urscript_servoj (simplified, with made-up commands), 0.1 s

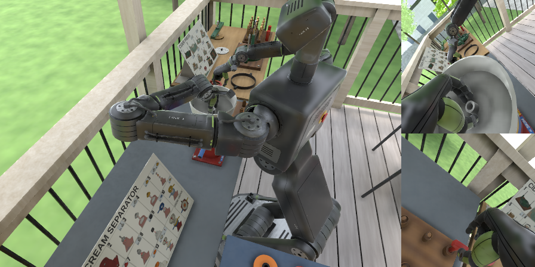R joints 67 61 -85 88 76 -37 6, 544 -312 136, -1 1 -100, 91 41 0, 19, tips 15 23 124, 15 71 125, 6 43 74, -10 40 66, -22 39 59. L joints 97 40 -101 135 64 -48 41, 333 8 279, 2 -5 -100, -44 90 -6, 30, tips 15 -24 124, 24 -70 125, 5 -69 125, -10 -42 58, -22 -41 53. Torso joints 446. Base. Camera -175 636 964, 47 -51 -72, -74 -67 -1
right: servoj([1.1612, 1.0627, -1.4894, 1.5407, 1.3195, -0.6431, 0.1118])
right: rq_move(205)
right: set_thumb([0.015, 0.023, 0.124])
right: set_index([0.015, 0.071, 0.125])
right: set_middle([0.006, 0.043, 0.074])
right: set_ring([-0.010, 0.040, 0.066])
right: set_little([-0.022, 0.039, 0.059])
left: servoj([1.6961, 0.7057, -1.7682, 2.3487, 1.1168, -0.8335, 0.7161])
left: rq_move(175)
left: set_thumb([0.015, -0.024, 0.124])
left: set_index([0.024, -0.070, 0.125])
left: set_middle([0.005, -0.069, 0.125])
left: set_ring([-0.010, -0.042, 0.058])
left: set_little([-0.022, -0.041, 0.053])
set_torso([0.446])
set_base([0.000, 0.000, 0.0000])

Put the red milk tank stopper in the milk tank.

right: set_thumb([0.015, 0.024, 0.124])
right: set_index([0.015, 0.070, 0.125])
right: set_middle([0.006, 0.043, 0.073])
right: set_ring([-0.010, 0.040, 0.065])
left: rq_move(166)
left: set_thumb([0.015, -0.022, 0.124])
left: set_index([0.023, -0.070, 0.125])
left: set_middle([0.006, -0.072, 0.125])
left: set_ring([-0.010, -0.041, 0.064])
left: set_little([-0.021, -0.040, 0.058])
set_base([0.000, 0.000, -0.0005])
